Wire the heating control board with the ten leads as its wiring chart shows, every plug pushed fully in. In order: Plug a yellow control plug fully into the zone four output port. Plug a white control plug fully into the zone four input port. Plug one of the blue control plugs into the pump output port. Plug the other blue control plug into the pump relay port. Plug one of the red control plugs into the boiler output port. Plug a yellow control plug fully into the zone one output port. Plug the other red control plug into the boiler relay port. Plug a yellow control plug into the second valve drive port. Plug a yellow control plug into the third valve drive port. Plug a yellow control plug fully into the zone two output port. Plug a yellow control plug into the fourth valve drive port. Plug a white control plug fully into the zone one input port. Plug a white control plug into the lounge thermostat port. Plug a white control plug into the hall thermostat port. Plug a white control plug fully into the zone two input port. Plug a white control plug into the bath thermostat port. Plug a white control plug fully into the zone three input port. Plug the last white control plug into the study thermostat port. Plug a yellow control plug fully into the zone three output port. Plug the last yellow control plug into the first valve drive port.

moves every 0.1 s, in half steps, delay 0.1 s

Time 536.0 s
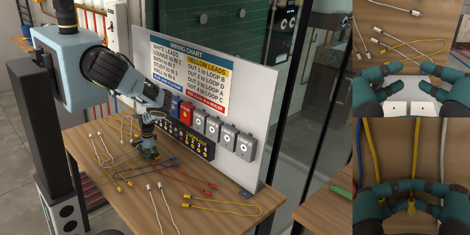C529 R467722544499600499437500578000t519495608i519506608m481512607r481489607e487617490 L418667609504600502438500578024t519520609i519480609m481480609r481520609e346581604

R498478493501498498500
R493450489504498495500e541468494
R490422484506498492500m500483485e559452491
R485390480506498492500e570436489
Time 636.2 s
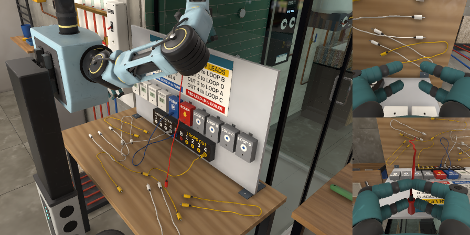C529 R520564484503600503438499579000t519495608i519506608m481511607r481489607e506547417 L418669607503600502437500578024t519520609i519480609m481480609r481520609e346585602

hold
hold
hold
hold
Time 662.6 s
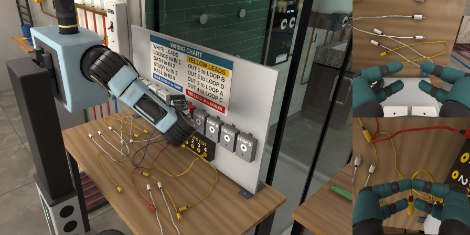C529 R505686519503600498557500582000t519496609i519506609m481511607r481488608e503617444 L418669607503600502437500578024t519520609i519480609m481480609r481520609e346585602

R484494536500408500500
R484492536500408500500
R485492534500406500500
R484492536500406500500
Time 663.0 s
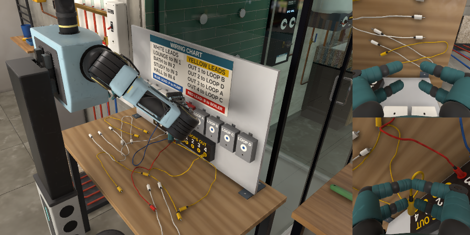C529 R503685525504600500510500600000t519496608i519506609m481511607r481488608e506615450 L418669607503600502437500578024t519520609i519480609m481480609r481520609e346585602

R485496534500406500500
R485510534500408503500
R485532534500412503500
R488576524500434503500
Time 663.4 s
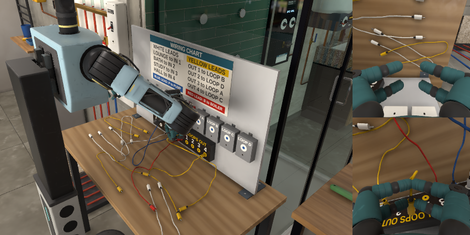C529 R500685531503600501459500591000t519496608i519506609m481511607r481488608e507614455 L418669607503600502437500578024t519520609i519480609m481480609r481520609e345585602

R495610516500458503500
R510608516
R525580523
R531546522500498500500
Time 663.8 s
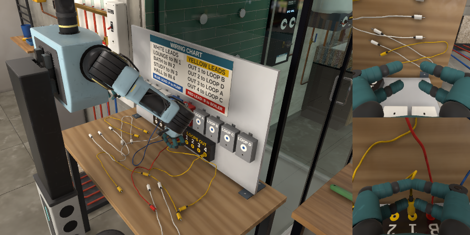C529 R500701535501600501438500579000t519496608i519506609m481511607r481488608e503617462 L418669607503600502437500578024t519520609i519480609m481480609r481520609e345585602

R526522518
R518508509
R507502503
hold
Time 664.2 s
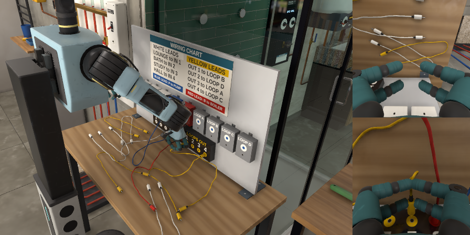C529 R504705538501600500438500578000t519496608i519506608m481511607r481488608e500618468 L418669607503600502437500578024t519520609i519480609m481480609r481520609e345584602

hold
hold
R502498501
R505498504
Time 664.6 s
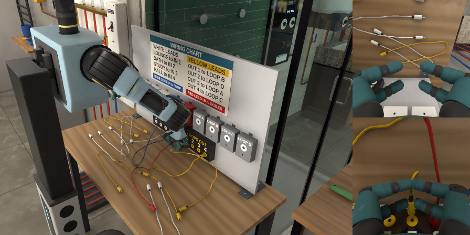C529 R504705538501600501438500578000t519496608i519506608m481511607r481488608e500618468 L418669607503600502437500578024t519520609i519480609m481480609r481520609e345584602

R508498506
R508498506
R508498506
R511498506
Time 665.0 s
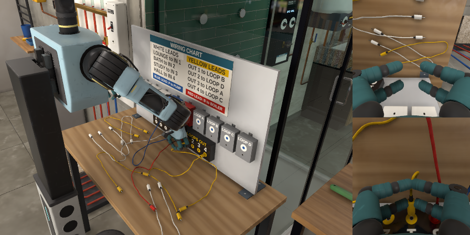C529 R505705540501600501438500578000t519496608i519506608m481511607r481488608e500618469 L418669607503600502437500578024t519520609i519480609m481480609r481520609e345584602

R511498506
R511498506
R511498506
R514498508
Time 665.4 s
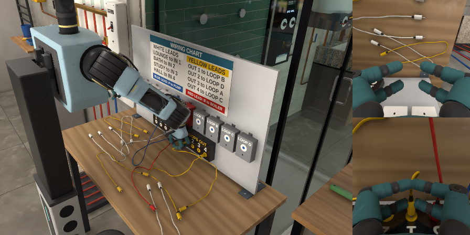C529 R507705541501600501438500578000t519496608i519506608m481511607r481488608e500618471 L418669607503600502437500578024t519520609i519480609m481480609r481520609e345584602

R517498511
R520498513
hold
hold
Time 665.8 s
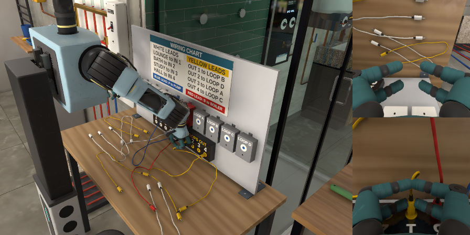C529 R508705542501600501438500578000t519496608i519506608m481511607r481488608e499618472 L417669607503600502437500578024t519520609i519480609m481480609r481520609e346585602

R503498500
R498498496
R497500495
hold
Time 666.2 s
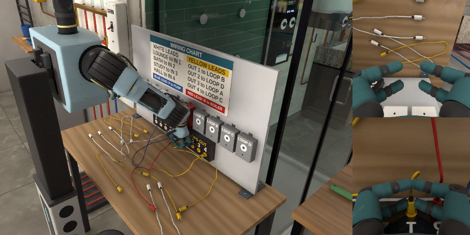C529 R508704542501600501438500578000t519496608i519506608m481511607r481488608e499617473 L418669607503600502437500578024t519520609i519480609m481480609r481520609e346585602

Rm500483485
hold
hold
hold
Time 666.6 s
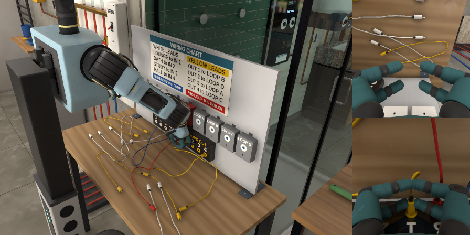C529 R508705542501600501438500578000t519496608i519506608m481511607r481488608e500617472 L418669607503600502437500578024t519520609i519480609m481480609r481520609e346585602

Rt500510490i500484484m500485487r500516486
Rt500501496i500494493m500493495r500508494
Rt500489500i500508499m500504500r500496500
Rt500488501i500514501m500509502r500492502
Rt500485502i500515502m500509502r500491502
Rt500492501i500509502m500507502
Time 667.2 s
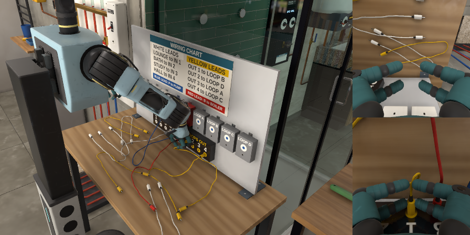C529 R508705542501600501438500578008t519487608i519512608m481515608r481485608e499618472 L418669607503600502437500578024t519520609i519480609m481480609r481520609e345584602

Rt500497500r500497500
hold
Rr500501500
Rm500502501r500501500
R498494496
R495488493501500498500
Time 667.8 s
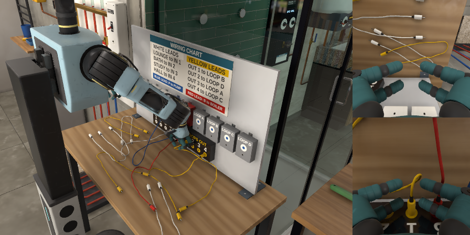C529 R508705542501600501438500578025t519480609i519520609m481520609r481480609e499618472 L418669607503600502437500578024t519520609i519480609m481480609r481520609e345584602

R487474484502504497500m500502501e519490477
R473458470502510497500m500499500
R459452442502528497500
R447460409501550498500
